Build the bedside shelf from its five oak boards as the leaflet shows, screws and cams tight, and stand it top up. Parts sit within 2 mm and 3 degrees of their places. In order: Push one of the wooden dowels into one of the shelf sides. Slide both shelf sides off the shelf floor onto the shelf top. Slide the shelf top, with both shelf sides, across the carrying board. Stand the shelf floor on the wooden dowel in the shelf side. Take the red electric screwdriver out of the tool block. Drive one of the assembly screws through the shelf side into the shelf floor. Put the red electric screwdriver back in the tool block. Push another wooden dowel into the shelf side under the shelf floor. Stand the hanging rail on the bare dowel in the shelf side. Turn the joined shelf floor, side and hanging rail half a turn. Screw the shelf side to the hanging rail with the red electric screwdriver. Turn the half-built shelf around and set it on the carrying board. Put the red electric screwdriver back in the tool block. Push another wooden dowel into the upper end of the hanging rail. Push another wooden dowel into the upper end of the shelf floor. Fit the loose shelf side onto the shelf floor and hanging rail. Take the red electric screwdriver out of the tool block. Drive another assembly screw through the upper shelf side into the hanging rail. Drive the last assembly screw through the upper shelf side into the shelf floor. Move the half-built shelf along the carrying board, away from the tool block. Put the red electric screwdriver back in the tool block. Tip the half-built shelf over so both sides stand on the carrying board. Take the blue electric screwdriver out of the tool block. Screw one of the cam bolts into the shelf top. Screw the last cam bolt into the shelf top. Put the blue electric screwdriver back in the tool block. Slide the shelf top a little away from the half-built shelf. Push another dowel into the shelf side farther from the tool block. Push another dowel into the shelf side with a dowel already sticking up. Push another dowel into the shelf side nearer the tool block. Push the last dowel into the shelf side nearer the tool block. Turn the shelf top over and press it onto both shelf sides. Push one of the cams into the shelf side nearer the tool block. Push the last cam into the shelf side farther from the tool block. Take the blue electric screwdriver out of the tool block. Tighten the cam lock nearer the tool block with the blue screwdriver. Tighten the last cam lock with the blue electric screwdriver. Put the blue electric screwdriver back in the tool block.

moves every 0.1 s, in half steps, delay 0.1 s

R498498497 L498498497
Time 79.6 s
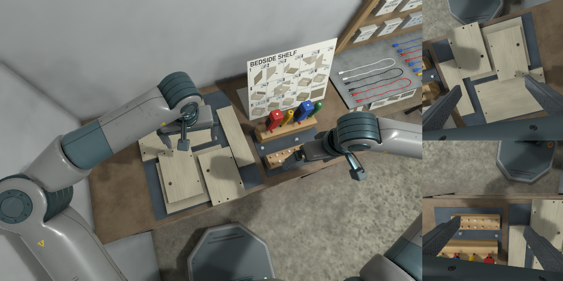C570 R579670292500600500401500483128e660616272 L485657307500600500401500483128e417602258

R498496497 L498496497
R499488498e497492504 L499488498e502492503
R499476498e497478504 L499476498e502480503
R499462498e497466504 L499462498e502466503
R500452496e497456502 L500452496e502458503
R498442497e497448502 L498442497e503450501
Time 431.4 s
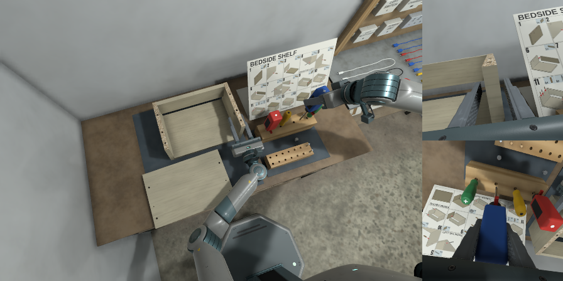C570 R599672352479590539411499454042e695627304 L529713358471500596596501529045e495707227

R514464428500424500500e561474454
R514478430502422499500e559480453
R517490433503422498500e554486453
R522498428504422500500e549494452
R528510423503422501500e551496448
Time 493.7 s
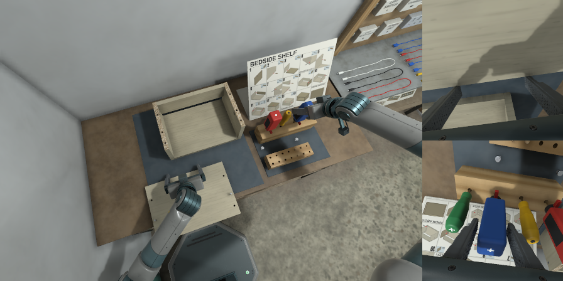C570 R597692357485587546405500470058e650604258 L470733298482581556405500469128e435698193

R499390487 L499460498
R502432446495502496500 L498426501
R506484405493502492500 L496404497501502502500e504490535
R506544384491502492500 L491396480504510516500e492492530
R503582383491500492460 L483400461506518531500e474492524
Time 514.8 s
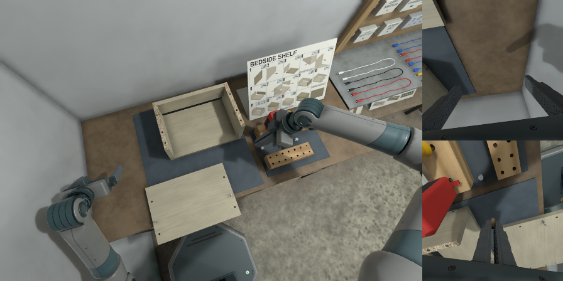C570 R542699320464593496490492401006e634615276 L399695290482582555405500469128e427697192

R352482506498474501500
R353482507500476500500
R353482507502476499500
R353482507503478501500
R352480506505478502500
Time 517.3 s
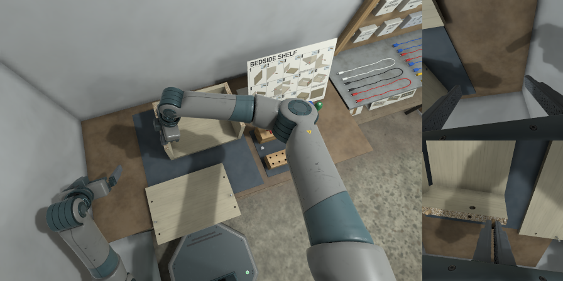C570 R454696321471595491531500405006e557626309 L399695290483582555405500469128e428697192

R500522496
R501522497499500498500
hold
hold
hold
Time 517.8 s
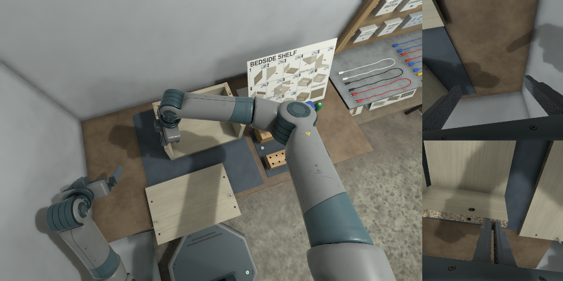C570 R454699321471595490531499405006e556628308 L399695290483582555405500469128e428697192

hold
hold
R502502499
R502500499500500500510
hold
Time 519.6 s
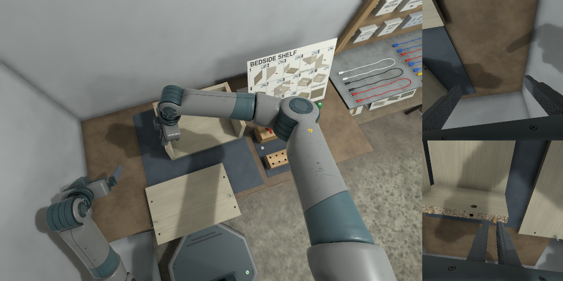C570 R455694321471595490531499405016e557625309 L398695290483582555405500469128e428697192

R503498496
hold
hold
hold
R502500499500500500484
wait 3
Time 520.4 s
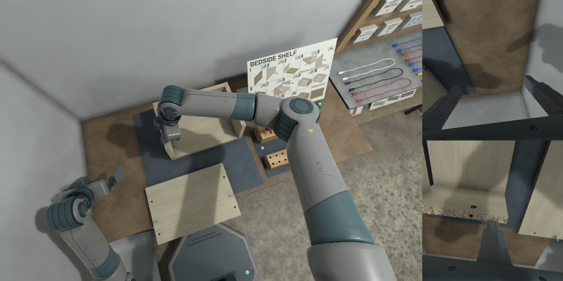C570 R455695322471595490531499405000e557625309 L398695290483582555405500469128e428697192

hold
R501506497
R498514497502500499500
R498522497
R497530495501500497500
R497538495
R497546495500500496500
R496550493
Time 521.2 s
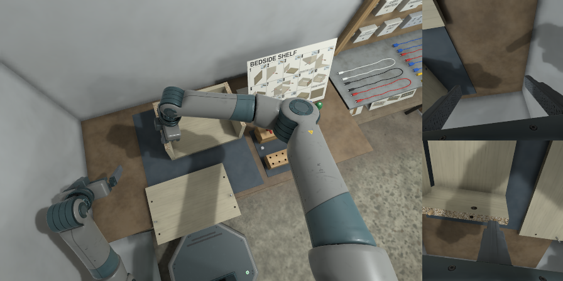C570 R455696322472596491530500405000e556626309 L399695289483582555405500469128e428697192

R496552493500500496500
R496550493 L498500501
hold
hold
hold
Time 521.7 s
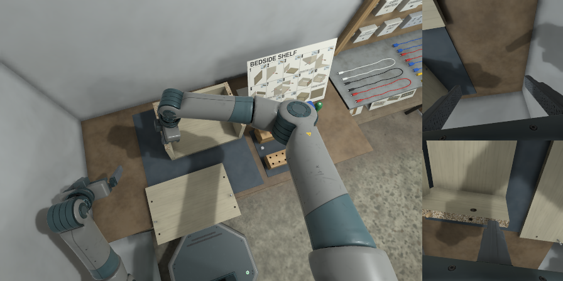C570 R455697322473596492530500405000e555626309 L399695289482582555405500469128e428697193

R499532494
R499520494498500501500
R499508494497500504500
R499494494
R501472493
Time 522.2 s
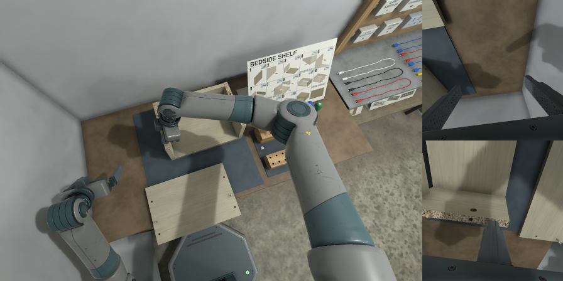C570 R455697322472596490530499405000e556627309 L399695290483582555405500469128e427697193

R505450493
R533442493499500503500
R568456494497502504500e570476502
R610482495495504503500
R636502497493506504516
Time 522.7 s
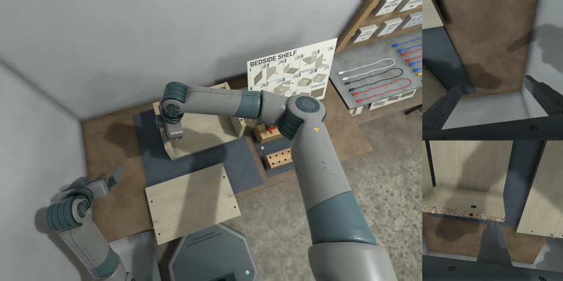C570 R461689321470595490530499405000e568622309 L398695289483582555405501469128e428697192

R653516494491510505500
R656520495491512505500
R655520493493516504500
R654520492495518503500e639494440
R654520492495522503500e636486432
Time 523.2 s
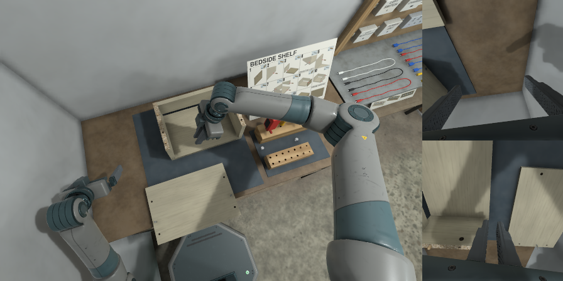C570 R495692321466593488521495402016e601623299 L399695290483582555405500469128e428697192

R655522491495522503500
R654522489496524500500
R653524487497524499500
R652524485497524499500
R652526485499526498500
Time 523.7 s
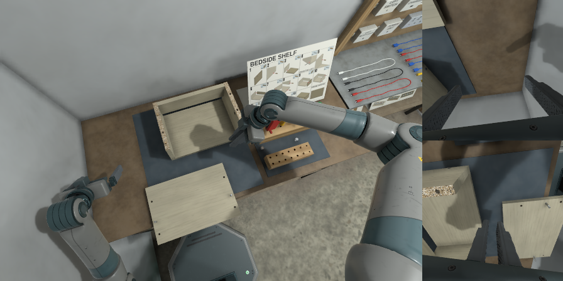C570 R529697320463593492504493400016e629619281 L399695290483582555405500469128e428697192

R651528484501526497500
R651530484500526496500
R653530487502526495500
R654530489503528494500
R656530492505530493500
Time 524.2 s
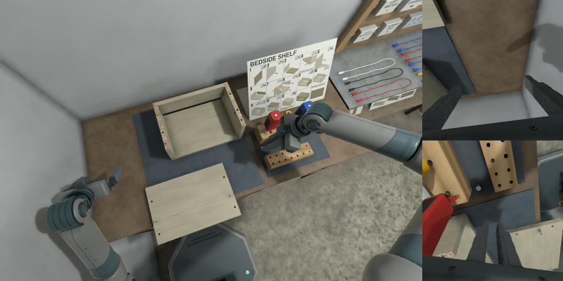C570 R563704317464593499484493402016e646610262 L399695290483582555405500469128e428697192

R655530493505530493500
R652528497505532493500
R644526499505530493500
R622520500505526493500
R591516499504520495500
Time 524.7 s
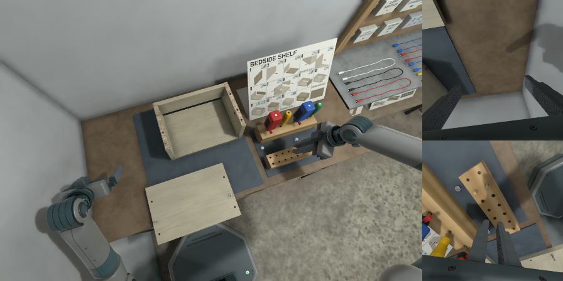C570 R596711317470595510461498408016e654600248 L399695290483582555405500469128e427697192

R555508499503512496500
hold
hold
hold
hold
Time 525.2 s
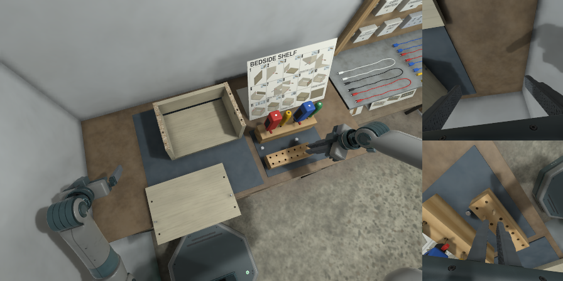C570 R606712317472595514455500411016e655598246 L399695290483582555405500469128e427697192

hold
hold
R496498497
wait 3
R498518497502502499500
R498538497
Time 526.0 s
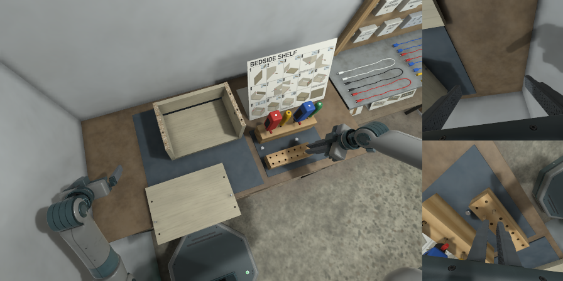C570 R605713318473595514455500411016e655599247 L399695290483582555405500469128e427697192

R499552494
R501550497
R499542498
R499532498
R498518497
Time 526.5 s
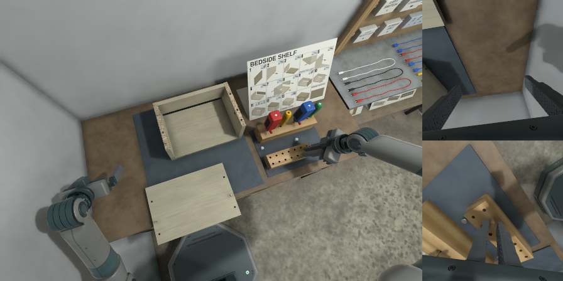C570 R606724317473595514454500411016e653604250 L399695290483582555405500469128e427697192

hold
hold
hold
R499498498500500500484
hold
hold
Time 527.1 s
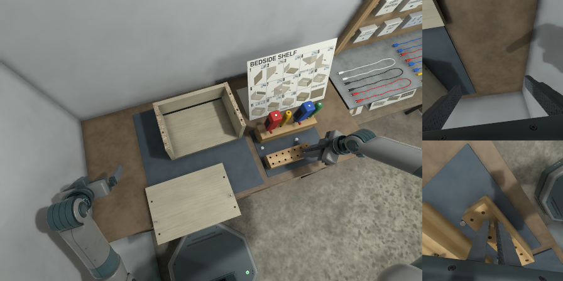C570 R605725317473595514454500411006e653605250 L399695290483582555405500469128e427697192

hold
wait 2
R499474498
R499448498
R499420498
R493408495
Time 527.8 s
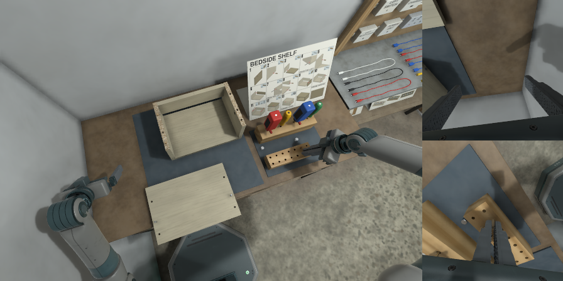C570 R606720317473595515454501411006e655601248 L399695290483582555405500469128e427697192

R469404497499494503500
R440408499498488505500
R406410505496480509500
R384414506497478511500
R367418508495478512500
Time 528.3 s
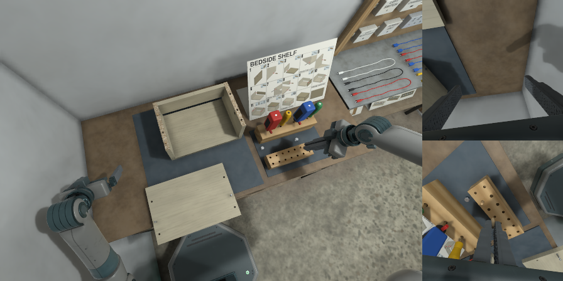C570 R595700318469594512461498408006e655597247 L399695290483582555405500469128e427697192

R361422510495480512500e476530555
R358428516495484512500e466530570
R358434525497486511500e457532579
R361444542499492510500e444540591
R369454560498496508500
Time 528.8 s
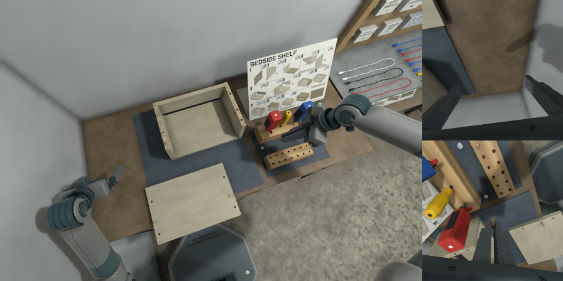C570 R567686321461592505473493404006e650602258 L399695290482582555405500469128e427697192

R383466586500502504500
R400478607503506501500
R415490626504510495500
R426504634505512493500e394528601
R432518637506516490500e388522595
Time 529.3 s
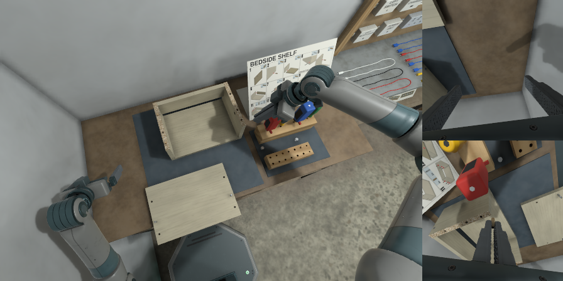C570 R541679343459591504471492405006e628613284 L399695290482582555405500469128e428697192

R435528633507518487500
R435538626507520484500
R436544614507520484500
R445542593507518487500
R459534569506514490500
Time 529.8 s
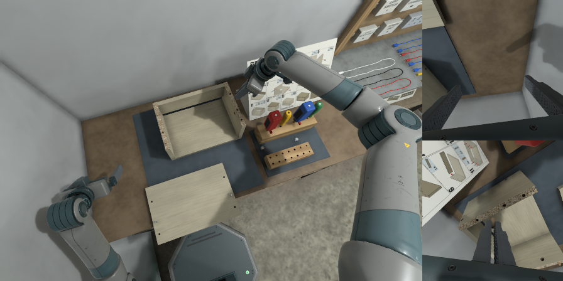C570 R526687371468594511459497409006e601618301 L399695290482582555405500469128e428697192

R479520540503508494500
R493508516503504496500
hold
R501498497
hold
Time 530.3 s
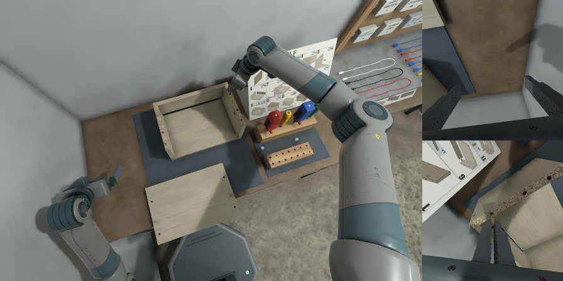C570 R522690378473595514455500411006e595619303 L399695290483582555405500469128e428697192

hold
hold
R502510499
R504520503
R504526503
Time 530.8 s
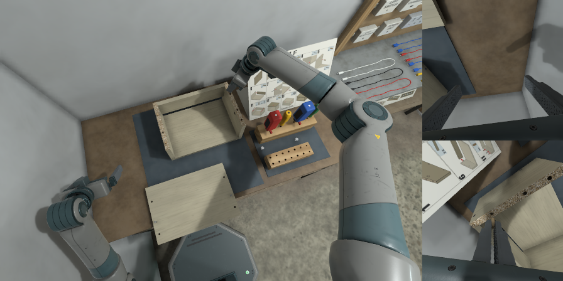C570 R522692379473595514455500411006e594619303 L399695290483582555405500469128e428697192

R501524502
R499520498
R499518498499502498500
R499520498
R498522497
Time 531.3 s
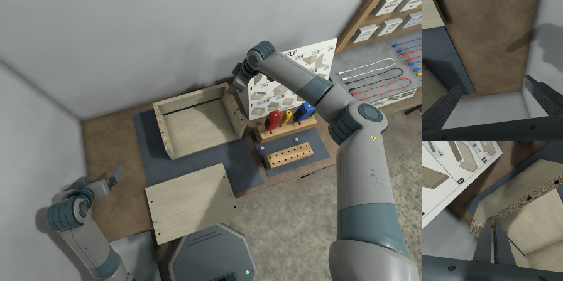C570 R523696379473595514454500411006e593622303 L399695290483582555405500469128e428697192

R498520497
hold
R498514497
hold
hold
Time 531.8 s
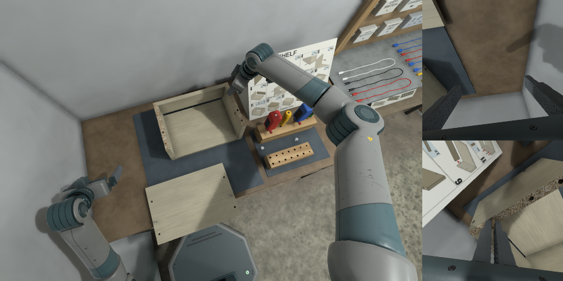C570 R522698380473595514454500411006e592622303 L399695290483582555405500469128e428697192

R503502496
R503500496500500500510
hold
R502492495
R502478495e502486503
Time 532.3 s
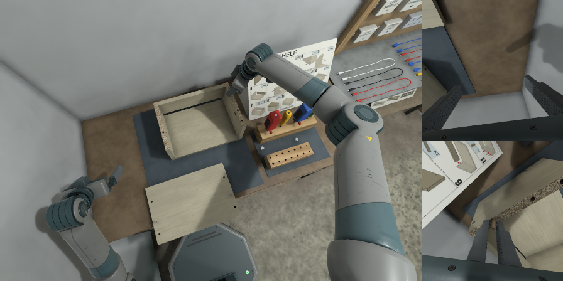C570 R523699380473595514454500411016e593623303 L399695290483582555405500469128e428697192

R502466495
R501468497
hold
hold
hold
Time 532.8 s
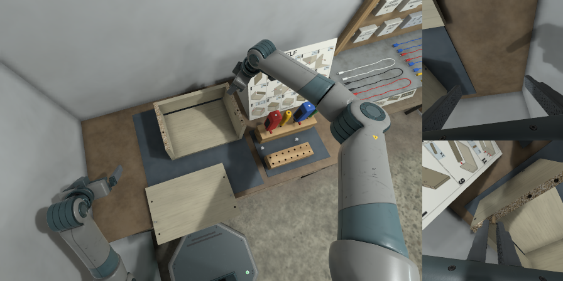C570 R523694379473595514454500411016e594620303 L399695290483582555405500469128e428697192

R500498496500500500484
hold
hold
hold
hold
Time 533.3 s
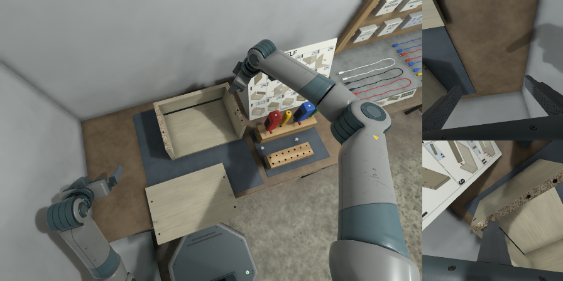C570 R523694379473595514454500411000e594620303 L399695290483582555405500469128e428697192

R497506499
R497514499
R497522499501498497500
R497532499
R496540500498500497500
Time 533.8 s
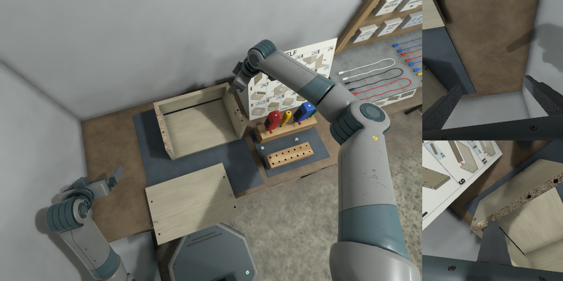C570 R523695379473595515454501411000e593620303 L399695289483582555405500469128e428697192

R496546500
R496550500498500497500
R495554498
R494550497
R494548497
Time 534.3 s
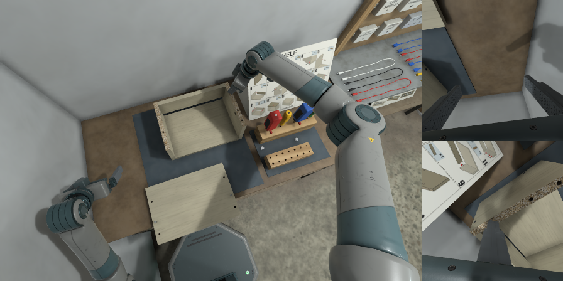C570 R524697380475596515454501411000e591621304 L399695289483582555405500469128e428697193

hold
hold
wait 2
R494532497
R495520496498500501500
R497508495499500503500
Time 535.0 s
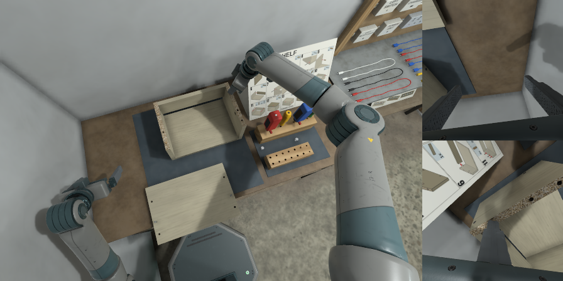C570 R523697380475596515454501411000e591622304 L399695289483582555405500469128e428697193

R497494495500500504500
R495472496
R498446492
R519424480501500502500e536462494
R545420461499500503500
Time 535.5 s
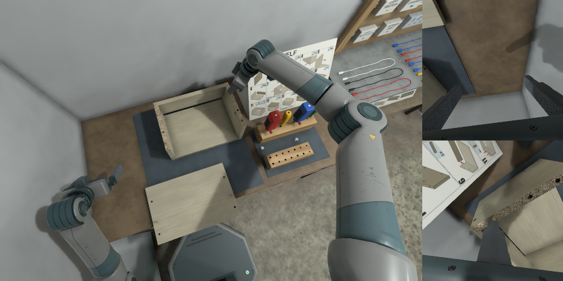C570 R523692380473595514454500411000e596618303 L398695290483582555405500469128e427697193

R576424439496498505500
R594432422495498507516
R605438409496496509500
R605444397498494513500
R604450391499494514500
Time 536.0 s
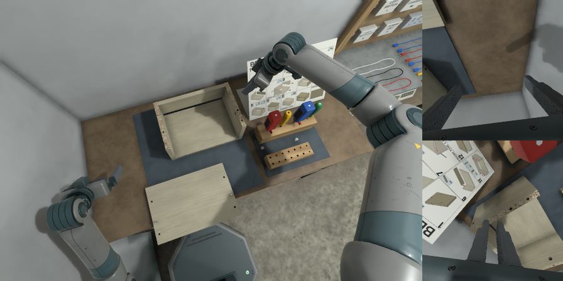C570 R541677365469594513455497411016e621611290 L399695290483582555405500469128e428697192

R601460386499494514500e620464391
R602476383498494513500
R602494383499492510500
R605516388497494506500
R606536394495496503500
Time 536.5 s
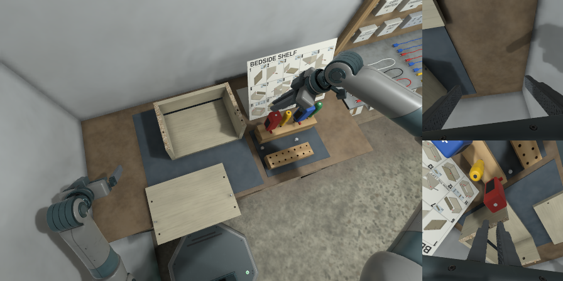C570 R564671341460591511460494409016e646603264 L399695290483582555405500469128e428697192

R608562407495498498500
R605582422494500494500
R602602445497502490500
R596616462500504488500
R589622482504506486500
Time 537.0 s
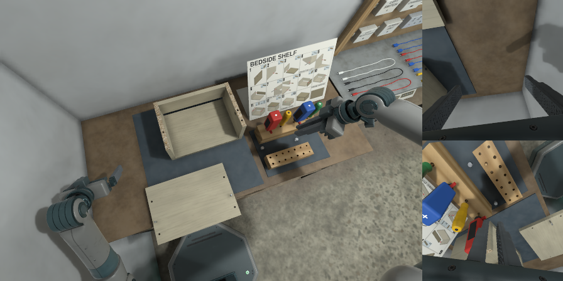C570 R588688325463592509460492409016e654598249 L399695290483582555405500469128e427697192

R577622494506508485500
R561604502506508485500
R543580503506506490500
R524546502505504493500
hold
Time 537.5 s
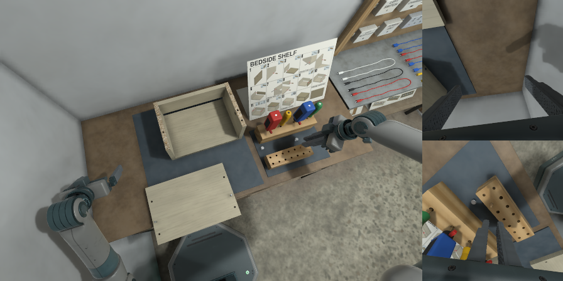C570 R602711324471595513455499411016e653602250 L399695290483582555405500469128e427697192

hold
R499498498
hold
R499502498
R499518498
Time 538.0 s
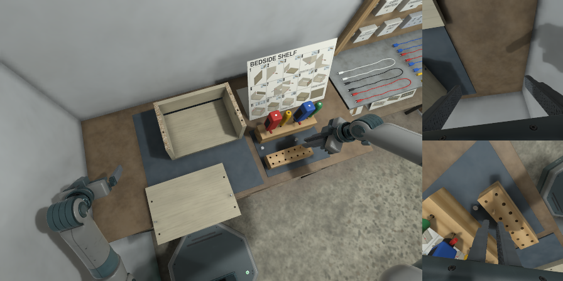C570 R603713325473595514454500411016e653602251 L399695290483582555405500469128e427697192

R499538498
R499550498
R502550499500500500500
R501542497
R499532498
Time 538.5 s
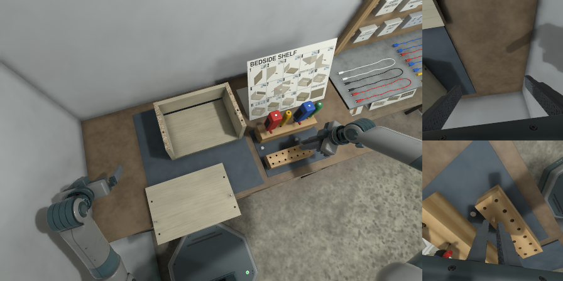C570 R603722325472595514455500411016e651607254 L399695290483582555405500469128e427697192

R498520497
hold
hold
hold
R499496498500500500484
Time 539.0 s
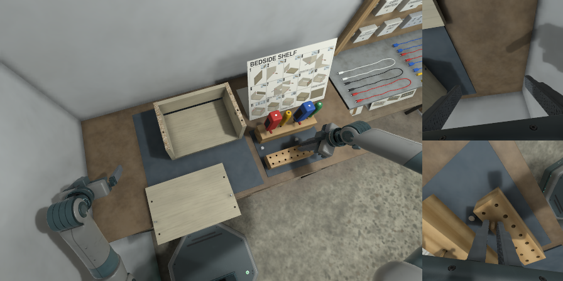C570 R603725325472595514455500411016e651609254 L399695290483582555405500469128e427697192

hold
hold
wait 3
R499472498
R499446498
R499418498
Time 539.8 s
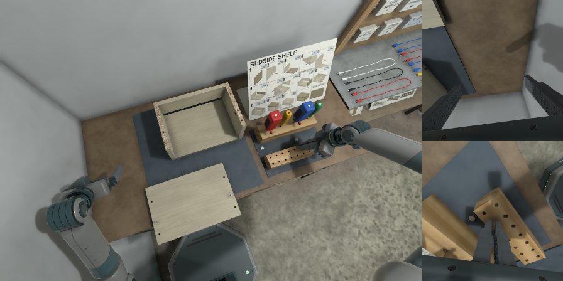C570 R603723325472595514455500411006e651607253 L399695290483582555405500469128e427697192

R493408495500498500500
R461412492497488502500
R422426489494474506500
R383438488492460507500e482514538
R361442489492452507500e471522555
